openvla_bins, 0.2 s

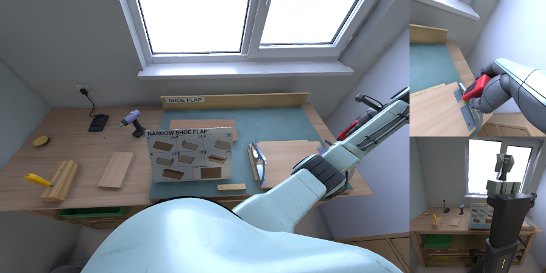R 642 -22 666, -9 62 78, 78 -44 44, 35, tips 19 28 149, 32 83 150, 9 83 150, -13 51 67. Base. Head -20 52. Camera 799, 0 -61 -79

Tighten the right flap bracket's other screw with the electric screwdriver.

128 116 141 130 146 145 45 128 128 128 128 128 128 128 128 128 128 128 128 128 128 128 128 128
